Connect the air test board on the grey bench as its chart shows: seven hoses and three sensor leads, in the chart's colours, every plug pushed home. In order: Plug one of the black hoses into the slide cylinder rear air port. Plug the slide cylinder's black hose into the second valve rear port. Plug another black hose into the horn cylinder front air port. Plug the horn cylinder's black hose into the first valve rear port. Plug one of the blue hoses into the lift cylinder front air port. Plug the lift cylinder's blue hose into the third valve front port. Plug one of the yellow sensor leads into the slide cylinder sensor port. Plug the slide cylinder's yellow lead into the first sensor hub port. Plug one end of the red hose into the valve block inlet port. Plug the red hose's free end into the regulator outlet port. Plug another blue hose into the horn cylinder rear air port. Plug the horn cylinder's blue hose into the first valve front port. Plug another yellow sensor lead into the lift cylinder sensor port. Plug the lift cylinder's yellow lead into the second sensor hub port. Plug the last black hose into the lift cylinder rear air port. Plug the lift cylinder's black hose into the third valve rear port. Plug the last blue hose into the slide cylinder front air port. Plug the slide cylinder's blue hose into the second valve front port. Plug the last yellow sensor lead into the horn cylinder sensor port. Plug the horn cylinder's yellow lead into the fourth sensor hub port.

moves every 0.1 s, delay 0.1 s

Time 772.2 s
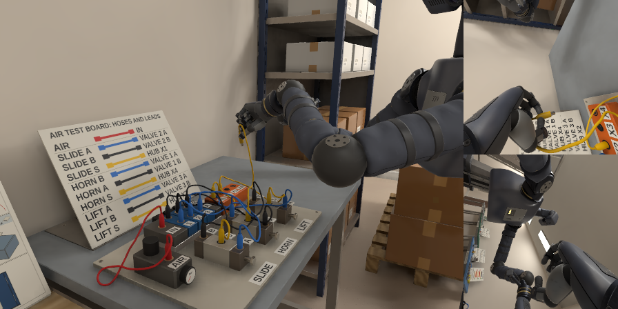C515 R560538530468506405571436472014t517527607i517568607m507544574r490540566l479539560e627575573 L504552498426567502504507400001t516465607i519445609m506455563r490456556l478458551e548542396

L488522501496485505500
L492531500498489504500
L495536500499494502500t504479487i505520486
L498537500499497501500t504481489i504518488
L499534500t503485492i503514491m500500499l500500499
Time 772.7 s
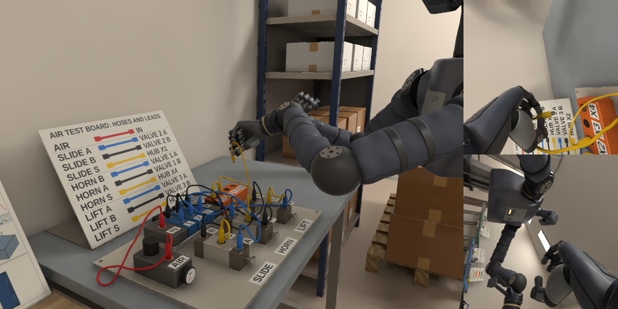C515 R560538531468506405571436472014t517527607i517568607m507544574r490540566l479539560e627575573 L499567498423561483524503403000t516465607i519445609m506455563r490456556l478458551e550549404

R500500500 L500532500t502488494i502511493
L501528500e505511498
L501517500
hold
hold
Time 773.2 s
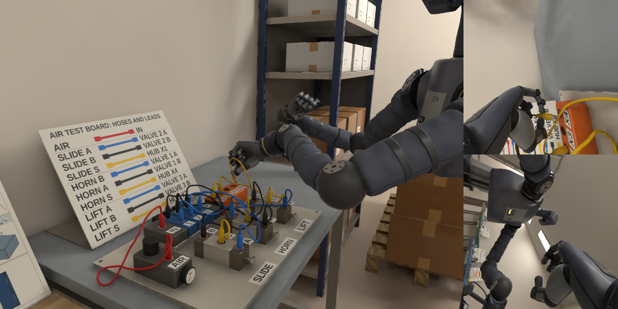C515 R560538531468506405571436472014t517527607i517568607m507544574r490540566l479539560e626575573 L499580498423561482525503403000t515465607i526446608m506455562r490456555l478458550e553556404

hold
L500499499504498504500
L500498499509496508500
L499498500510495509500t504487492m500500501l500500501
L498498501510495510500t504488493i495508495
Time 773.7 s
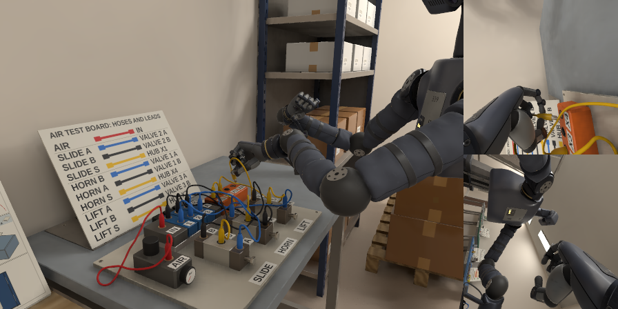C515 R560538531468506405571436472014t517527607i517568607m507544574r490540566l479539560e626575573 L499580498419557484528513405000t515465607i526446608m506455562r490456555l478458550e555559403

L498500501510495510500
L499501500510495510500t504486492i496511493
L500503498510495510500t504484491i500515490l501500500
L502504497509496509500t504482490i502517488
L502504497505498506500t504480488i502519486
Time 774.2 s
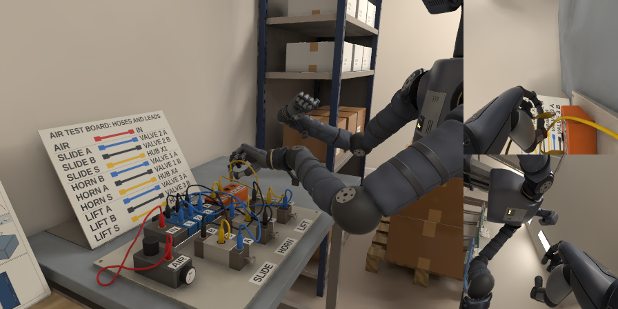C515 R560538531468506405571436472014t517527607i517568607m507544574r490540566l479539560e626575573 L498580498411544486532537413000t515465607i520445609m506455563r490456555l478458551e561569404

L501504498t503485491i502516489m500500499
Lt502489495i503512492
hold
hold
Lt501489494
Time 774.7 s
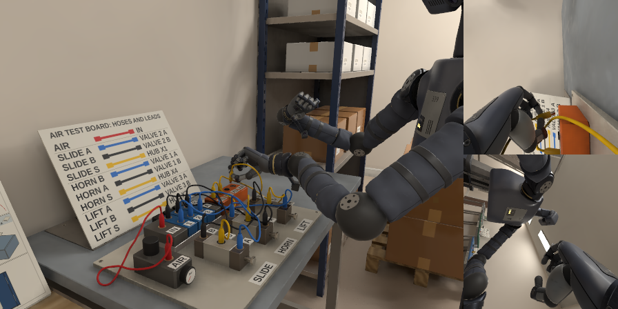C515 R560538531468506405571436472014t517527607i517568607m507544574r490540566l479539560e626575573 L498581497410541486532540414001t515465607i518445609m506455562r490456555l478458551e564572403

hold
L501500499495500498500
L502500499490500496500
L502500500488500495500
L502500501487500495500t500489495i503513491m500500501
